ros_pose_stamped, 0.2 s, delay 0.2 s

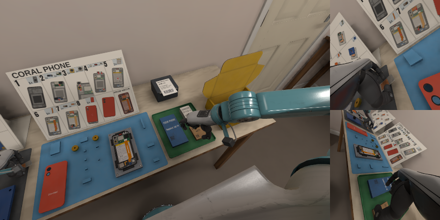R 335 -238 101, -4 -1 -100, 81 58 -4, 40, tips 15 9 116, 15 85 117, 6 44 74. L 496 401 20, 2 1 -100, -97 -22 -2, 9, tips 18 -30 106, 18 -63 108, 6 -44 64. Base. Head -23 52. Camera 126 -29 587, 57 -24 -78, -39 -92 0
right_pose: {position: {x: 0.3351, y: -0.2381, z: 0.1006}, orientation: {x: -0.457, y: -0.889, z: 0.013, w: 0.014}}
right_gripper: {position: 0.0399}
right_thumb: {thumb_x: 0.0149, thumb_y: 0.0092, thumb_z: 0.1156}
right_index: {index_x: 0.0148, index_y: 0.0846, index_z: 0.1169}
right_middle: {middle_x: 0.0064, middle_y: 0.0436, middle_z: 0.0741}
left_pose: {position: {x: 0.4958, y: 0.4011, z: 0.0199}, orientation: {x: -0.782, y: 0.624, z: -0.006, w: 0.009}}
left_gripper: {position: 0.0087}
left_thumb: {thumb_x: 0.0178, thumb_y: -0.0302, thumb_z: 0.1063}
left_index: {index_x: 0.0179, index_y: -0.0633, index_z: 0.1079}
left_middle: {middle_x: 0.0062, middle_y: -0.0445, middle_z: 0.0644}
base: {forward: 0.0000, left: 0.0000, turn_left: 0.000}
head: {pan: -0.400, tilt: 0.900}

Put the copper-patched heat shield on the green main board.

right_pose: {position: {x: 0.3352, y: -0.2382, z: 0.1005}, orientation: {x: -0.457, y: -0.889, z: 0.013, w: 0.014}}
right_gripper: {position: 0.0403}
right_thumb: {thumb_x: 0.0148, thumb_y: 0.0091, thumb_z: 0.1156}
right_index: {index_x: 0.0148, index_y: 0.0844, index_z: 0.1169}
right_middle: {middle_x: 0.0064, middle_y: 0.0436, middle_z: 0.0742}
left_pose: {position: {x: 0.4928, y: 0.3373, z: 0.0418}, orientation: {x: -0.768, y: 0.640, z: -0.007, w: 0.010}}
left_gripper: {position: 0.0044}
left_thumb: {thumb_x: 0.0176, thumb_y: -0.0317, thumb_z: 0.1050}
left_index: {index_x: 0.0189, index_y: -0.0595, index_z: 0.1065}
left_middle: {middle_x: 0.0062, middle_y: -0.0447, middle_z: 0.0640}
base: {forward: 0.0000, left: 0.0002, turn_left: 0.000}
